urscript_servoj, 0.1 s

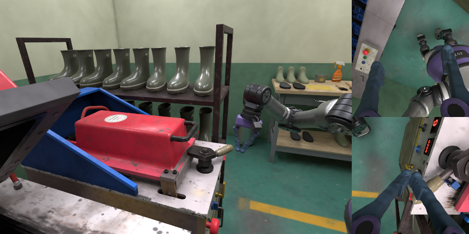R joints -47 50 73 140 82 -108 -34, 232 -483 1004, 25 -1 -97, 70 -69 18, 0. L joints -22 146 55 81 -40 109 -142, 410 261 1346, 0 0 -100, 0 -100 0, 100. Torso joints 242. Camera 703 12 1384, -37 -86 -36, -91 41 -3
servoj([-0.8172, 0.8699, 1.2789, 2.4471, 1.4379, -1.8809, -0.6019]) # right
rq_move(255) # right
servoj([-0.3848, 2.5440, 0.9555, 1.4142, -0.6981, 1.9033, -2.4818]) # left
rq_move(0) # left
set_torso([0.242])

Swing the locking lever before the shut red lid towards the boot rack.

servoj([-0.8374, 0.9737, 1.4273, 2.4481, 1.6036, -1.9451, -0.4941]) # right
rq_move(155) # right
servoj([-0.3852, 2.5414, 0.9548, 1.4182, -0.6991, 1.9006, -2.4814]) # left
set_torso([0.243])
